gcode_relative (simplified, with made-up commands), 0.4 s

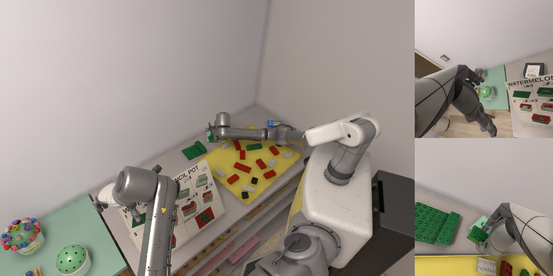R 640 -476 879, -1 0 -100, 68 -74 0, 14, tips 15 30 134, 16 71 135, 7 48 68, -11 46 60. L 606 296 1239, 0 0 -100, -100 0 0, 104, tips 9 10 133, 25 -112 135, 6 -113 135, -11 -113 131. Base. Camera 198 563 1913, 31 -67 -68, -91 -41 -1

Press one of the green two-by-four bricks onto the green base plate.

T1 G91 G1 X77.1 Y49.1 Z-0.3 A0.0 B0.0 C8.8 S0.1
